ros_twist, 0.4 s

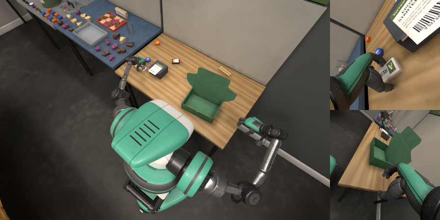R 486 -308 151, 6 14 -99, 34 93 15, 47, tips 15 16 125, 23 78 125, 6 78 125, -10 40 66, -21 39 60. L 597 643 17, 0 27 -96, -100 0 0, 66, tips 15 -6 125, 23 -87 125, 6 -87 125, -10 -40 66, -21 -39 60. Base. Camera -95 -187 1124, 37 31 -88, 59 -80 -4

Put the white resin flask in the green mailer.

right_twist: {linear: {x: 0.000, y: -0.001, z: -0.001}, angular: {x: 0.00, y: 0.00, z: 0.00}}
right_gripper: {position: 0.047}
right_thumb: {thumb_x: 0.000, thumb_y: 0.000, thumb_z: 0.000}
right_index: {index_x: 0.000, index_y: 0.000, index_z: 0.000}
right_middle: {middle_x: 0.000, middle_y: 0.000, middle_z: 0.000}
right_ring: {ring_x: 0.000, ring_y: 0.000, ring_z: 0.000}
right_little: {little_x: 0.000, little_y: 0.000, little_z: 0.000}
left_twist: {linear: {x: 0.001, y: 0.001, z: 0.017}, angular: {x: 0.00, y: 0.00, z: 0.00}}
left_gripper: {position: 0.054}
left_thumb: {thumb_x: 0.000, thumb_y: -0.014, thumb_z: 0.000}
left_index: {index_x: 0.000, index_y: 0.018, index_z: 0.000}
left_middle: {middle_x: 0.000, middle_y: 0.019, middle_z: 0.000}
left_ring: {ring_x: 0.000, ring_y: 0.000, ring_z: 0.000}
left_little: {little_x: 0.000, little_y: 0.000, little_z: 0.000}
cmd_vel: {linear: {x: 0.000, y: 0.000}, angular: {z: 0.000}}
